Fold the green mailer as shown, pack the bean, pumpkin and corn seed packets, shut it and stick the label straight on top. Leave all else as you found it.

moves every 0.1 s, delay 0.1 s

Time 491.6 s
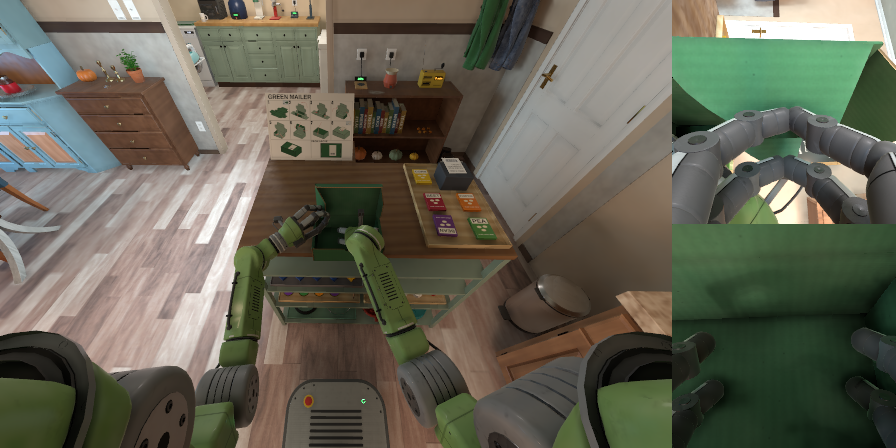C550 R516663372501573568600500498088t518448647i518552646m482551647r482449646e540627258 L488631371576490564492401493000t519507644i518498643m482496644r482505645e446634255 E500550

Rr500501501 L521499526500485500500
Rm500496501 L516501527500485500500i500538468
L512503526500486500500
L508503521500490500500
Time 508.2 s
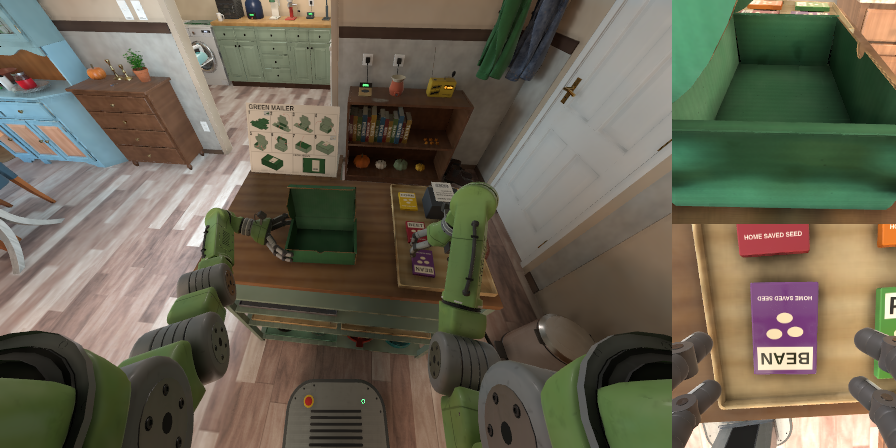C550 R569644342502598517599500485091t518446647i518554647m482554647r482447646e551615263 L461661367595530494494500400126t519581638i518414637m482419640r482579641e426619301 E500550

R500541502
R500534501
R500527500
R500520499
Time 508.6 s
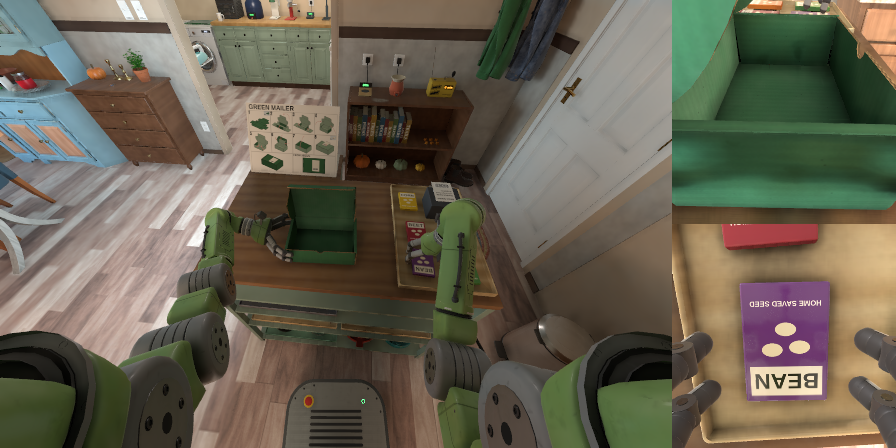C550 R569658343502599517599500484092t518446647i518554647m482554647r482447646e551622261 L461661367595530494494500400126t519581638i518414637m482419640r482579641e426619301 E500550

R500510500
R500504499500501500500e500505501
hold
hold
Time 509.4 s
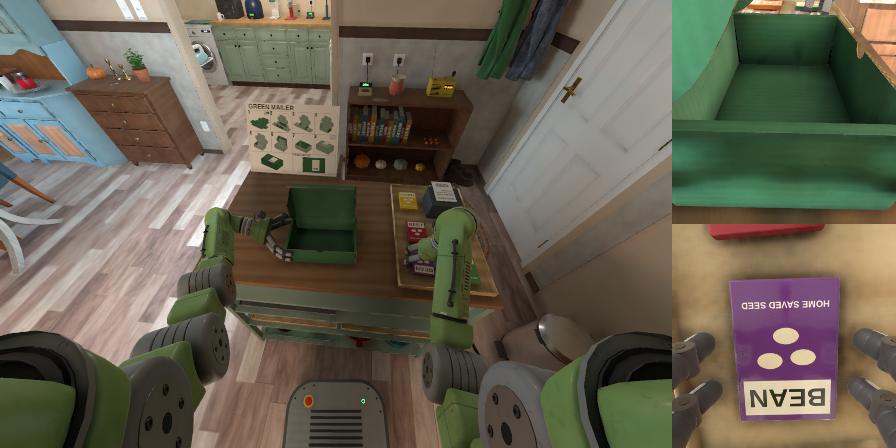C550 R569663343503599517599500484085t518450647i518551647m482552647r482449646e550625261 L461660367595530494494500400126t519581638i518414637m482419640r482579641e426619301 E500550

Rt500505500i500488500m500488500r500511500
Rt500503500i500495500m500495500r500505500
Rt500499500i500501500m500501500r500499500
Rt500507499i500480497m500480497r500522497
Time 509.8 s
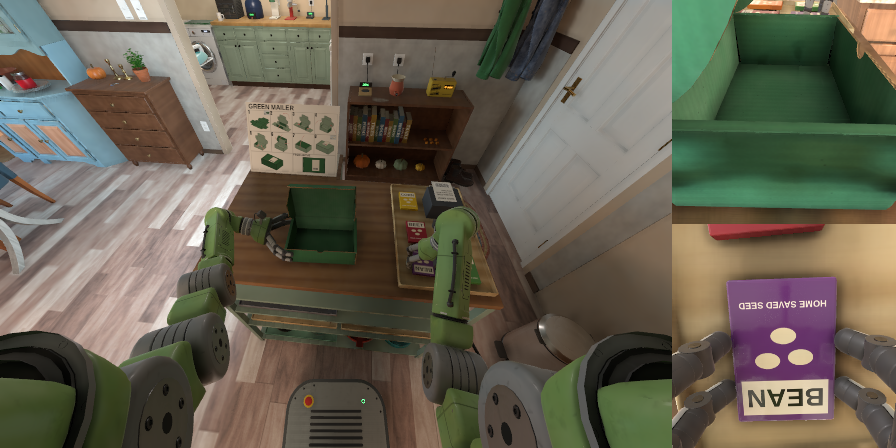C550 R569663343503599517599500484066t518459647i518541647m482542647r482459647e550625261 L461660367595530494494500400126t519581638i518414637m482419640r482579641e426619301 E500550

Rt500522495i500459488m500459488r500542487
Rt500534490i500446477m500445477r500555476
Ri500451479r500556475
Rt500522494i500460483m500454482r500550481
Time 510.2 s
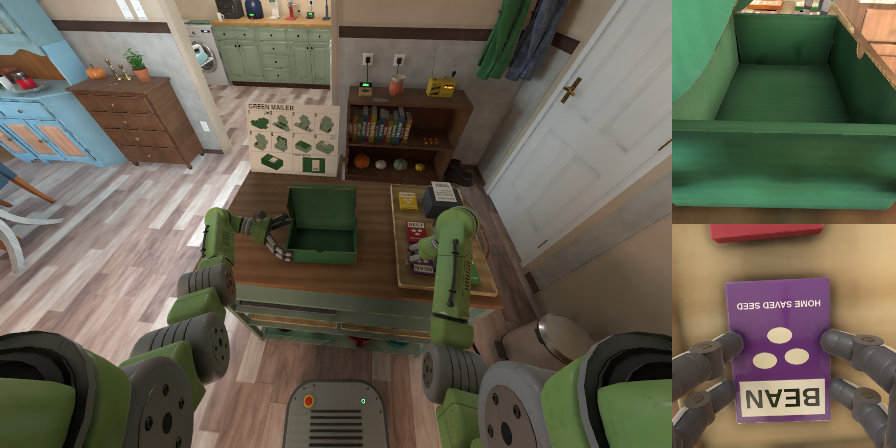C550 R569663343503598518599500484049t519467645i518532645m482537646r482460646e550625261 L461660367595530494494500400126t519581638i518414637m482419640r482579641e426619301 E500550

Rt500515496i500469489m500464488r500541487
Rt500509499i500476494m500472493r500534492
Rt500505500i500481496m500477495r500529494
Rt500503500i500484497m500480496r500526495
Rt500501500i500487497m500482496r500524496
Rt499500500i500489498m500483497r500523496
R500501499m500484497r500522497
R500493499m500483497r500523496
R500482499t500502500i500487497m500481496r500525495
R500469500t501504500i500485497m500479496r500527495
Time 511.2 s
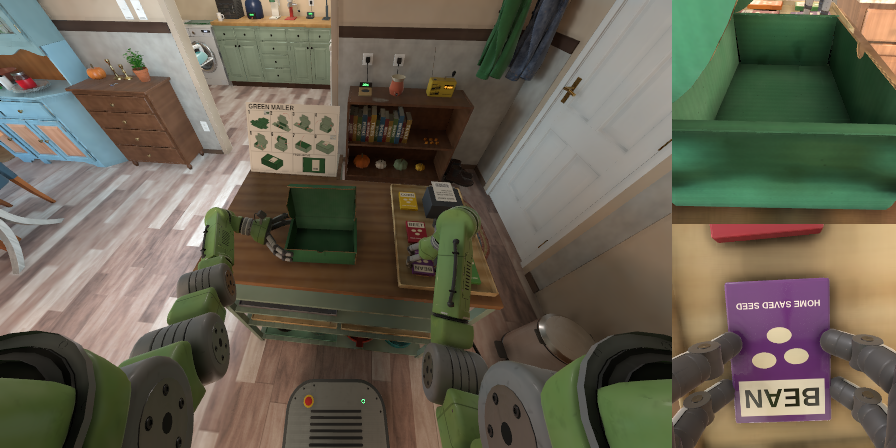C550 R569662343503598517599500483050t518465646i518531646m482538647r482458647e550624261 L461660367595530494494500400126t519581638i518414637m482419640r482579641e426619301 E500550

R500465500
R500476500t500504499m500480496
Rt500502499i500487496m500481496r500525495
R501499499t500501499i500489497m500483497r500523496
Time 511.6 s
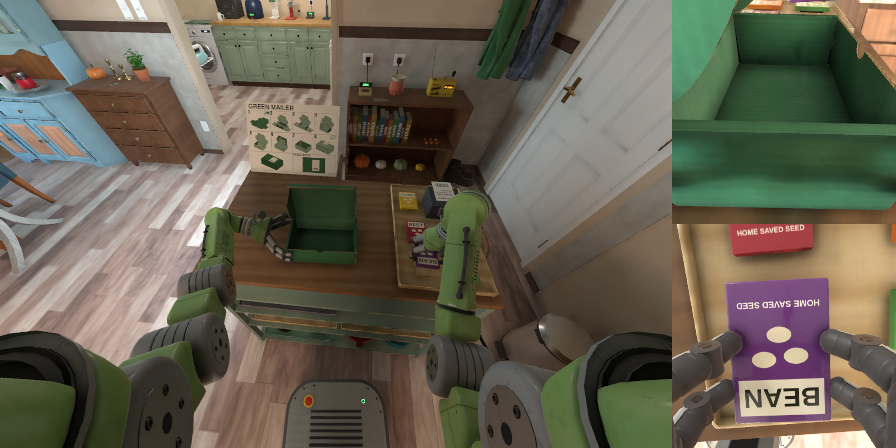C550 R569650343503598517599500484049t519466646i518531646m482538647r482458647e551618263 L461660367595530494494500400126t519581638i518414637m482419640r482579641e426619301 E500550

Rm500484497
R500496500t500504499i500486496m500480496r500527495
R495479500501499500500t500507499i500482495m500477495r500531493
R488463500502499499500i500481495m500476495r500532493
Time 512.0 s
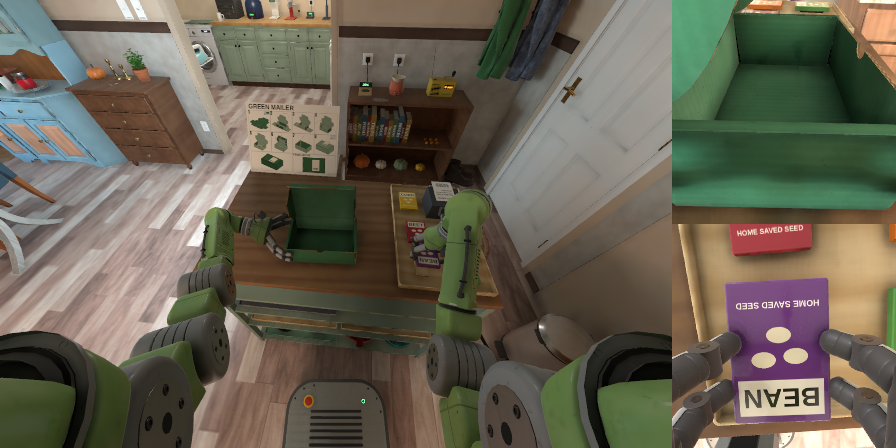C550 R569649343503599517599500484050t518465646i518531646m482538647r482458647e551617263 L461660367595530494494500400126t519581638i518414637m482419640r482579641e426619301 E500550

R472468501505498499500e493490498 Le501500499
R455484502507497499500r500531494e489504493 Le501499499
R446497503509497500500t500506499i500482495m500477495r500530494e487513489 Le501499499
R444500503509497500500i500483495m500478495r500529494e488513489 Le501499499
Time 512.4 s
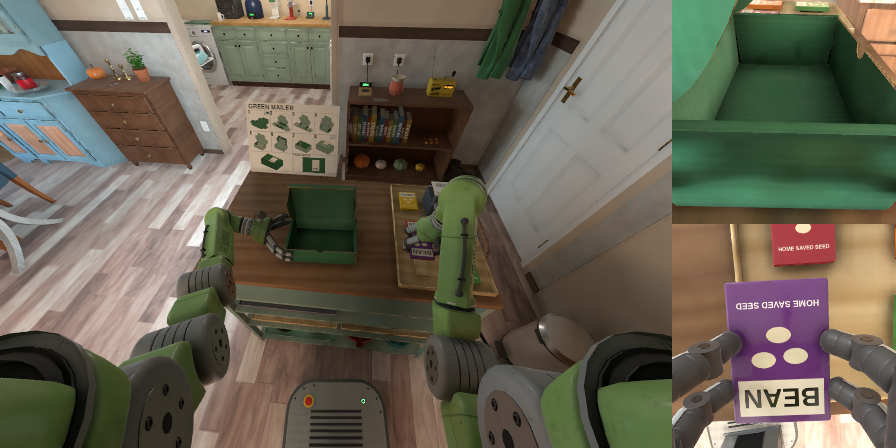C550 R558638343504597523599500486050t518465646i518531646m482537647r482458647e548614262 L461660367595530494494500400126t519581638i518414637m482419640r482579641e426619301 E500550

R444501502509497500500t500505499e489513490 Le501499499
R445500503509496499500m500479495
R446501503509496500500i500484496m500479496
R445501504508497500500
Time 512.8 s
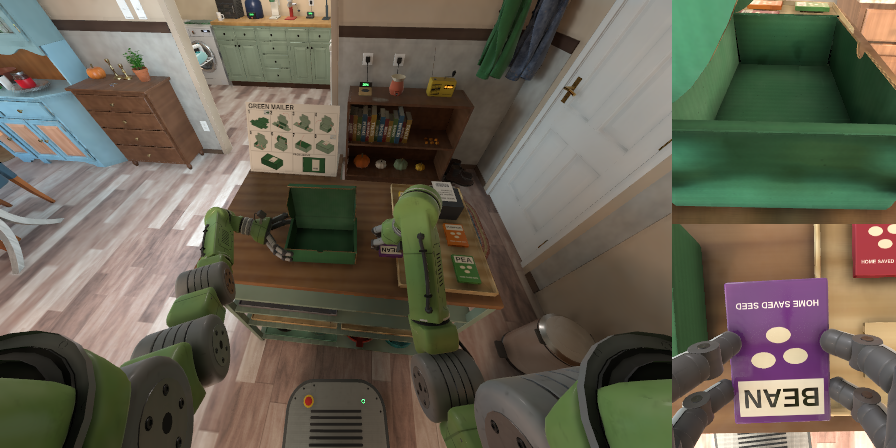C550 R535638345504593536600499491050t518465646i518531646m482537646r482458647e543619257 L461660367595530494494500400126t519581638i518414637m482419640r482579641e426618301 E500550

R445502504505498500500i500483495
R445502506503499500500
R446502507
R446502509t500506499
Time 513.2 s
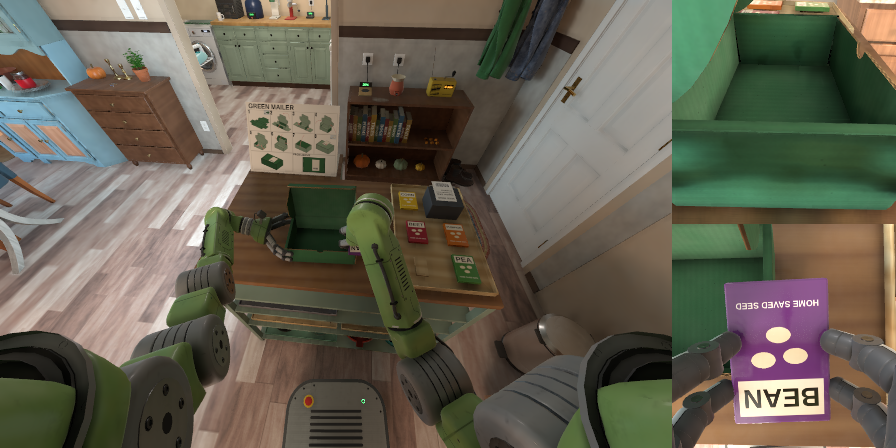C550 R513639348504590543600499493050t518465646i518532646m482537646r482458647e538620259 L461660367595530494494500400126t519581638i518414637m482419640r482579641e426618301 E500550

R449506514
R453510520
R464519522497499501500
R476527520493499502500
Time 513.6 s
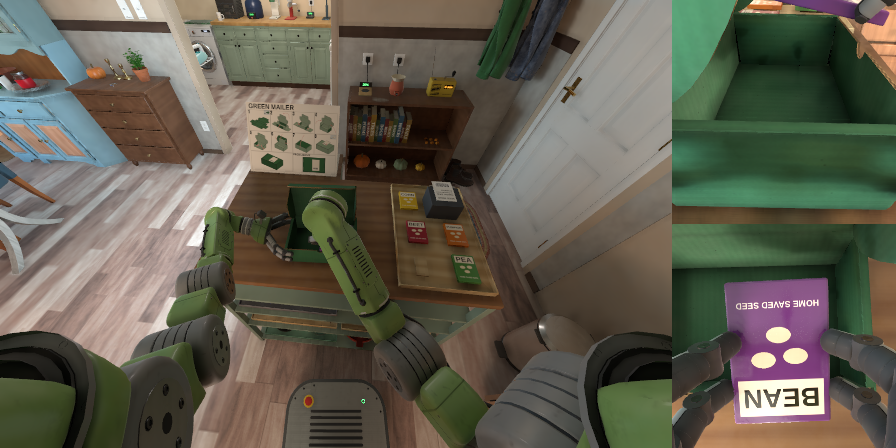C550 R491641354504590543600499493050t518465646i518532646m482537646r482458647e528617268 L461660367595530494494500400126t519581638i518414637m482419640r482579641e426618301 E500550

R490534516490500502500
R498536511489500502500
R502532506492500502500
R503526503495500501500
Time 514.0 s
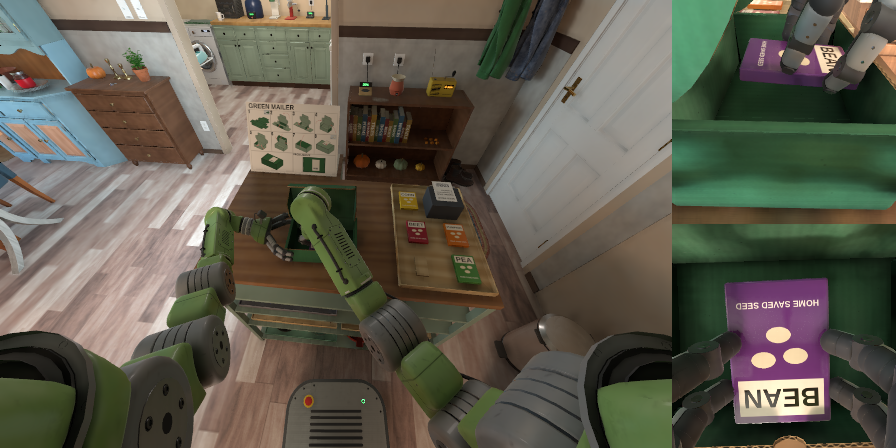C550 R484654360503595532600499494050t518465646i518532646m482537646r482458647e523615277 L461660367595530494494500400126t519581638i518414637m482419640r482579641e426618301 E500550

R503521500
R502518500
R502511499
hold
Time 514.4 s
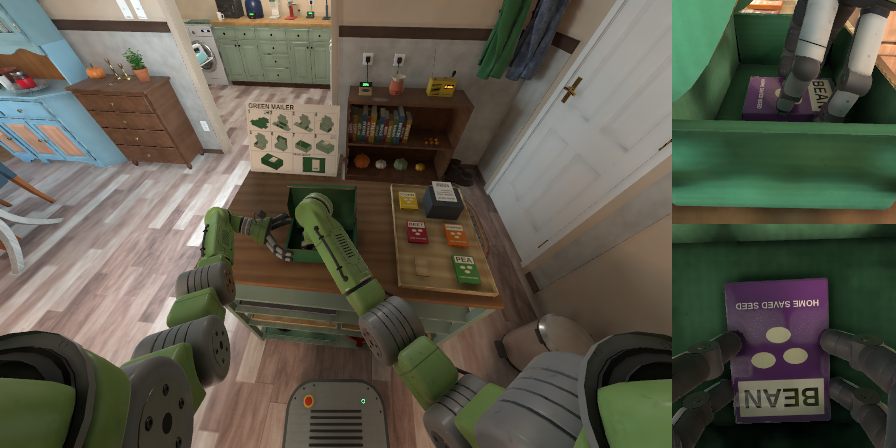C550 R485664360502596527600499494050t518465646i518532646m482537646r482458647e523616278 L461660366595530494494500400126t519581638i518414637m482419640r482579641e426618301 E500550

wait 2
Rt500503499i500491498m500489498r500515498
R501500500t500501500i500500501m500500501r500501500
Rt500499500i500501500m500501500r500499500
Rt500498500i500502500m500501500r500499500
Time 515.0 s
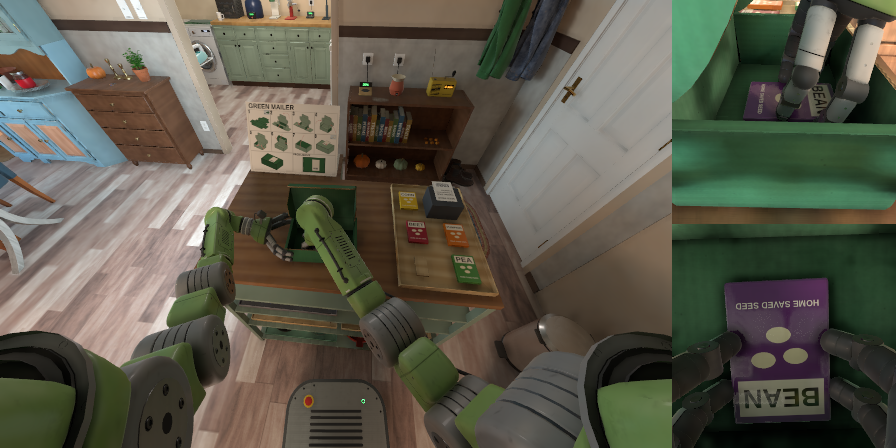C550 R485665360502596527600500494050t518465646i518532646m482538647r482457646e523617278 L461660367595530494494500400126t519581638i518414637m482419640r482579641e426618301 E500550

Rt500497500i500503500m500502500r500499500
Rt500496500i500504500m500503500r500498500
Rt500491501i500513500m500509500r500492500
Rt500486501i500517500m500516500r500484500
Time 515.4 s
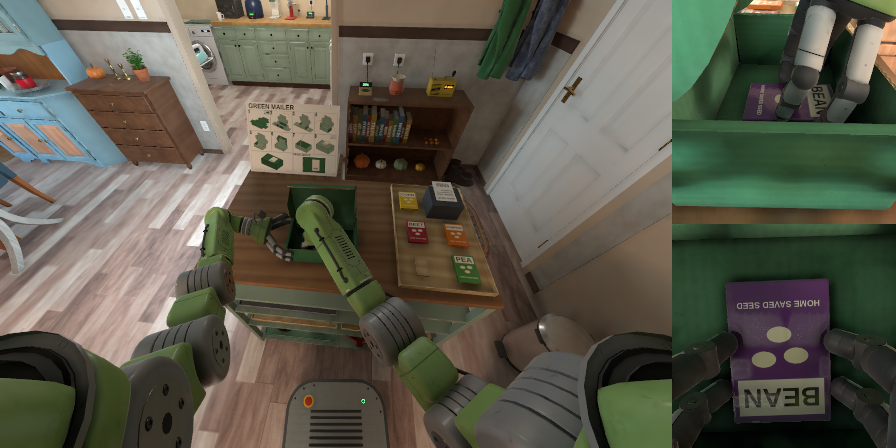C550 R485665361502596527600500494056t518462646i518534646m482540647r482455646e523617278 L461660367595530494494500400126t519581638i518414637m482419640r482579641e426618301 E500550

Rt500486500i500517500m500519499r500481499
Rt500491500m500516499r500484499
Rr500496500
Rm500498500r500505500
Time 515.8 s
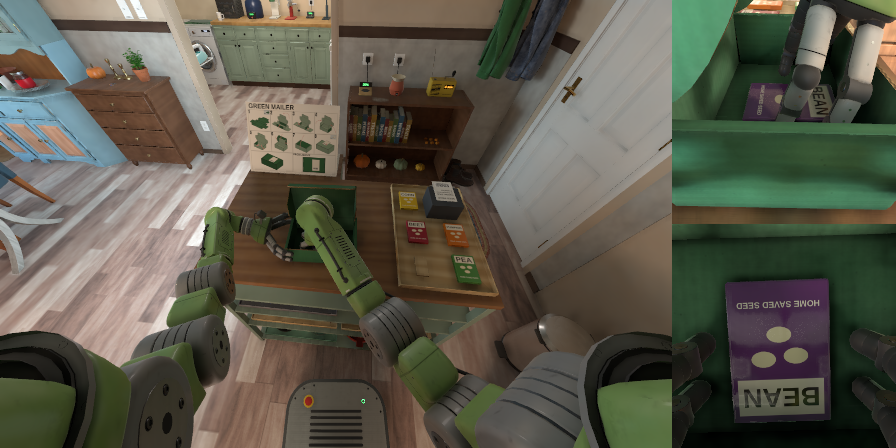C550 R485665360502596527600500494089t518447646i518552647m482558646r482437646e523617278 L461660367595530494494500400126t519581638i518414637m482419640r482579641e426618301 E500550

Rm500493500r500509500
Rr500508500
R501491499r500505500
R501476498
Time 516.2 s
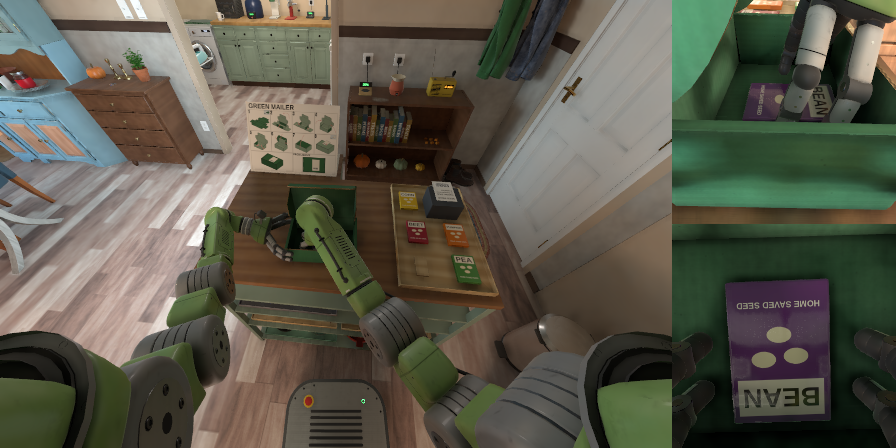C550 R485665361502596527600500494091t518446647i518554646m482556646r482443646e523617278 L461660366595530494494500400126t519581638i518414637m482419640r482579641e426618301 E500550

R500463496503500500500
R500459493508500500500
R504460485511500499500
R510462476511500499500
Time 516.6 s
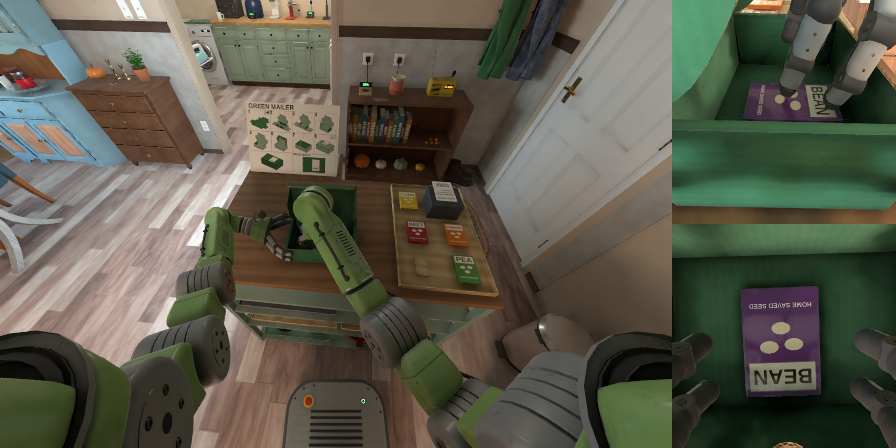C550 R485652359502595532600500494091t518446647i518554646m482555646r482445646e524614276 L461660366595530494494500400126t519581638i518414637m482419640r482579641e426618301 E500550

R522469473509500499500
R538480477
R551490484e524507478
R557496491e524507482
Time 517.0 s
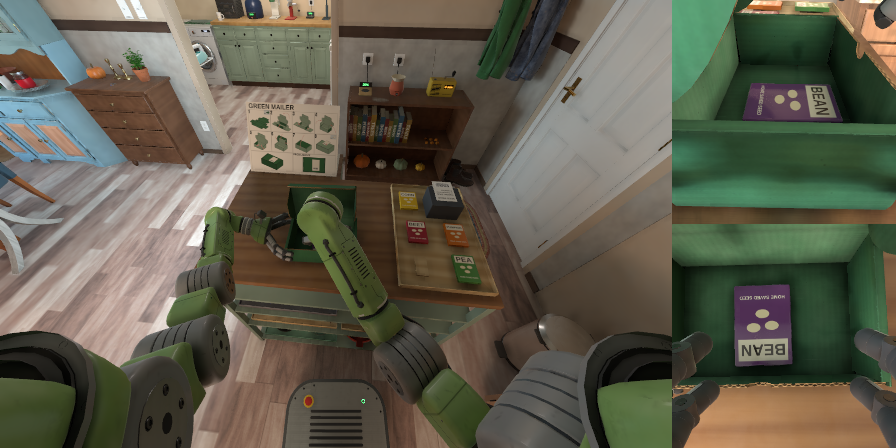C550 R493639350502590544600500494091t518446647i518554646m482554646r482445646e530616264 L461660367595530494494500400126t519581638i518414637m482419640r482579641e426618301 E500550

R558499494e521507483
R558499495e519506485
R546499495 Le501499500
R524500497
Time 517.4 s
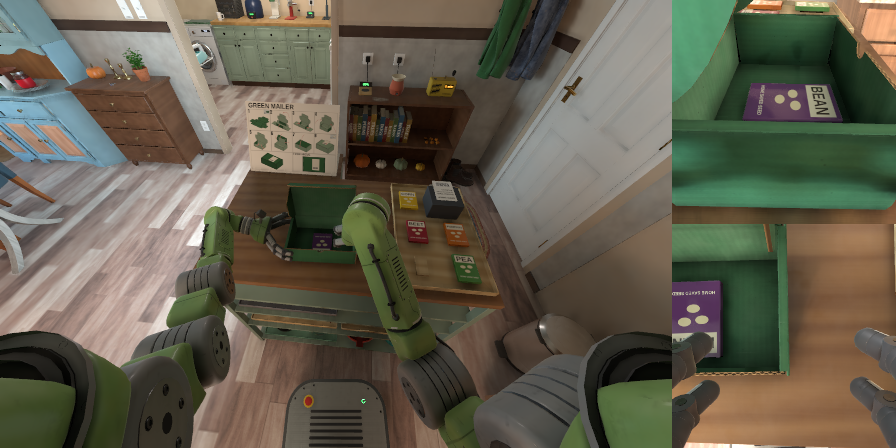C550 R515637347502590544600501494091t518446647i518554646m482554646r482445646e539618257 L461659367595530494494500400126t519581638i518414637m482419640r482579641e426618301 E500550

R507500499
hold
hold
R522500507501500500500
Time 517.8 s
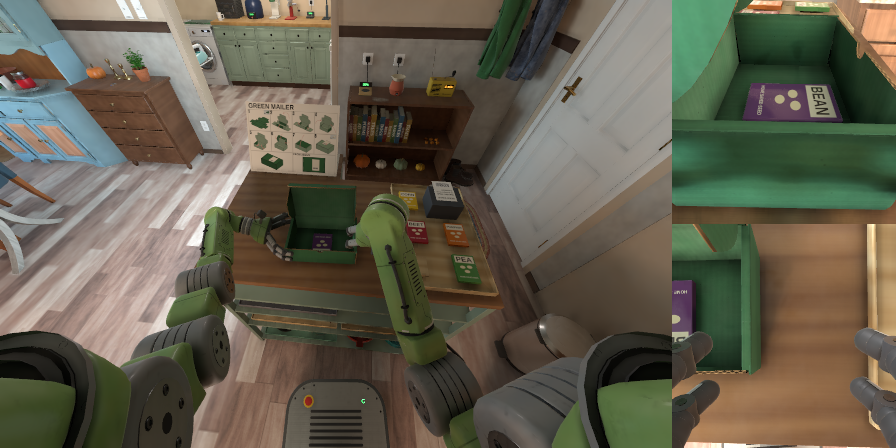C550 R521637346503590544600500494091t518446647i518554646m482554646r482446646e541619255 L461660367595530494494500400126t519581638i518414637m482419640r482579641e426617301 E500550

R544500515
R556499519502501500500
R556499519e509505512 Le501500499
R556499518503501499500
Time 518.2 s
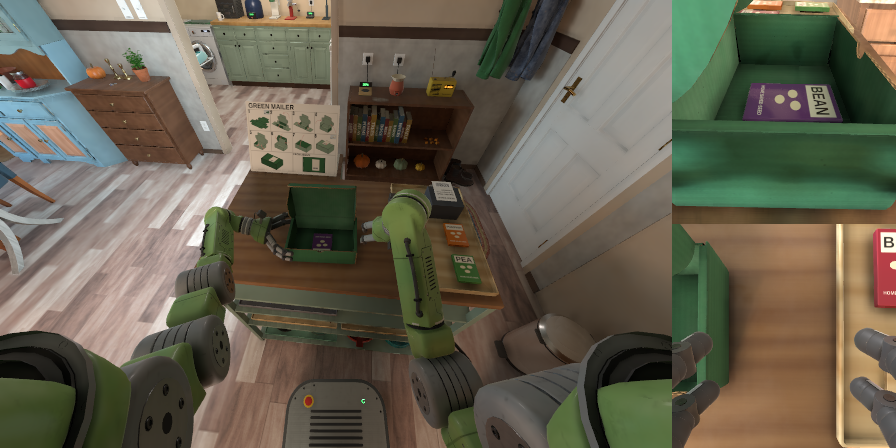C550 R535637351503589545600500494091t518446647i518554646m482554646r482446646e544619257 L461660367595530494494500400126t519581638i518414637m482419640r482579641e426617301 E500550

R556499518503501499500
R555498518
R555498519502501500500
R555499519503501500500
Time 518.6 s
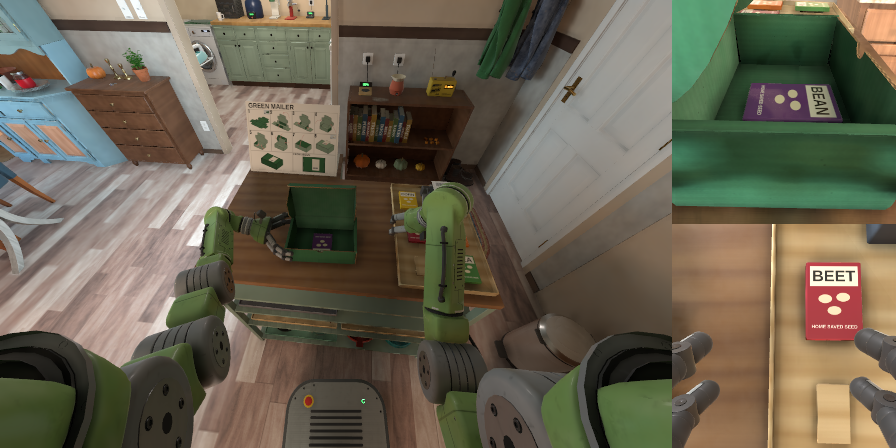C550 R558637359503588547600500493091t518446647i518554646m482554646r482446646e548620263 L461659367595530494494500400126t519581638i518414637m482419640r482579641e426617301 E500550

R555499519503502499500
R555499518503501499500
R555498518503501499500e522497523 Le501500499
R555498518503501499500
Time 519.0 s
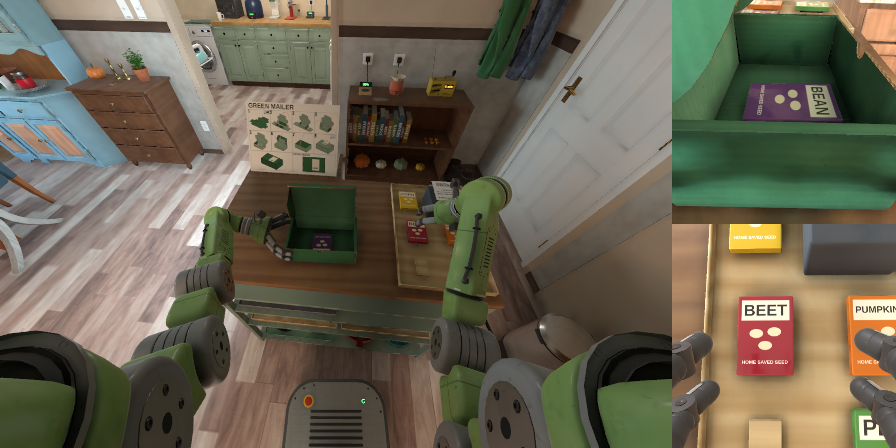C550 R580637367504587549600501492091t518446647i518554646m482554646r482446646e556618271 L461660367595530494494500400126t519581638i518414637m482419640r482579641e426617301 E500550

R553500518
R546509516502501499500
R537517513502501499500
R521515507502501499500
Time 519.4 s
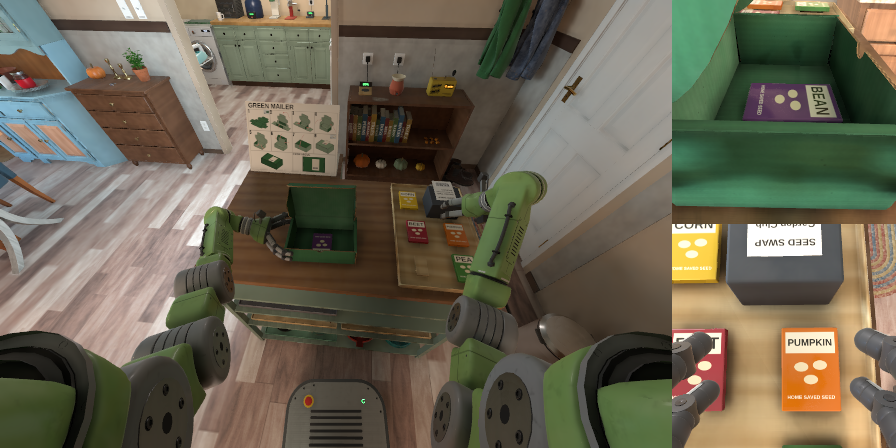C550 R601637374504586551600501491091t518446647i518554646m482554646r482446646e566615279 L461659366595530494494500400126t519581638i518414637m482419640r482579641e426616301 E500550

R508506502
hold
hold
hold
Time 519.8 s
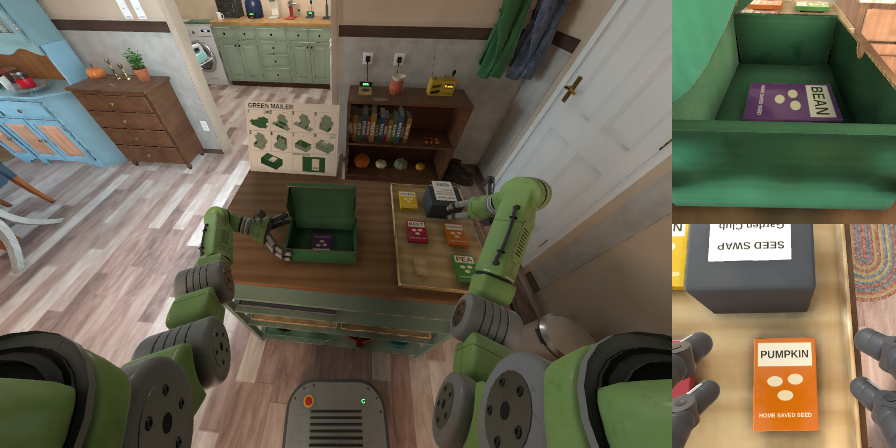C550 R607641376505585553600500490091t518446647i518554646m482554646r482446646e568616280 L461659366595530494494500400126t519581638i518414637m482419640r482579641e425616301 E500550

hold
R499500500
hold
hold
hold
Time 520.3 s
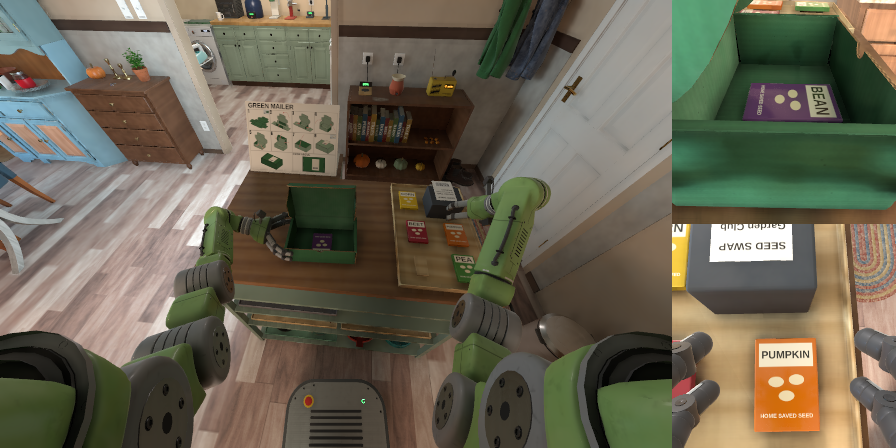C550 R606641376505585553600500490091t518446647i518554646m482554646r482446646e568616280 L461659366595530494494500400126t519581638i518414637m482419640r482579641e426616301 E500550

R499518499500501500500 Le500495501
R499535499
R500542499
R500535499
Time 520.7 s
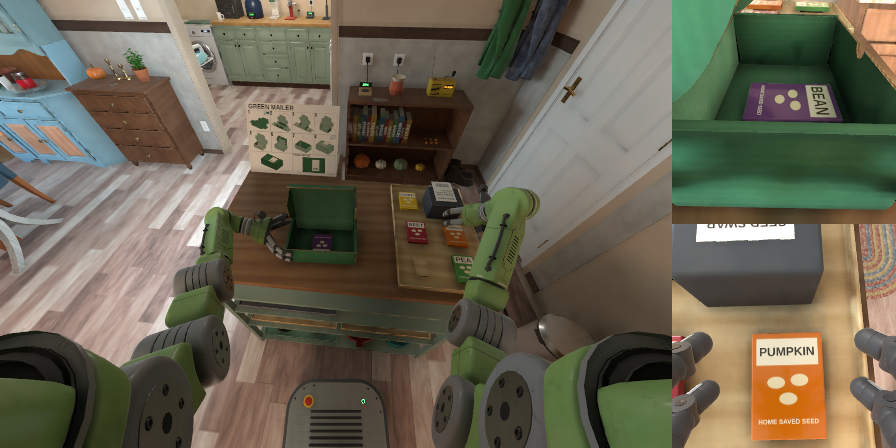C550 R606651376506585552599500489091t518446647i518554646m482554646r482446646e567619279 L461660366595530494494500400126t519581638i518414637m482419640r482579641e425616301 E500550

R500527499
R500519499
R500510499
hold
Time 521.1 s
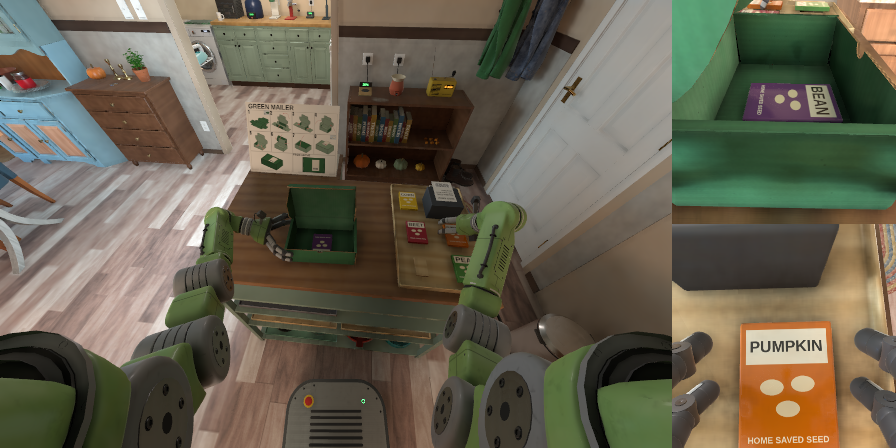C550 R606661376506585553599500489091t518446647i518554646m482554646r482446646e566623277 L461660366595530494494500400126t519581638i518414637m482419640r482579641e425616301 E500550

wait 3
Rt500501500i500497500m500496500r500504500
Rt500506500i500491500m500490500r500509500
Rt500510500i500487500m500487500r500513500
Rt500510500i500487500m500487500r500513500
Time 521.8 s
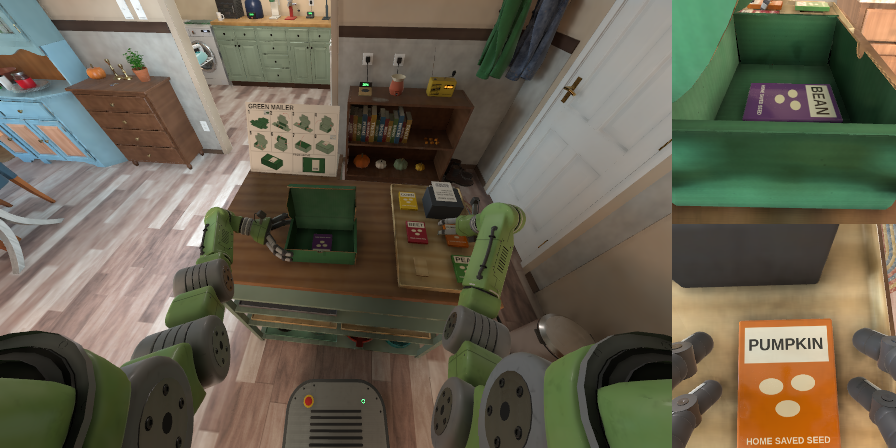C550 R606662376506585553599500489087t518448647i518551646m482551646r482449646e566624277 L461660366595530494494500400126t519581638i518414637m482419640r482579641e425616301 E500550

Rt500507500i500488500m500489500r500512500
Rt500505500i500495500m500495500r500505500
Rt500505500i500496500m500500501r500499500
Rt500504500r500499500
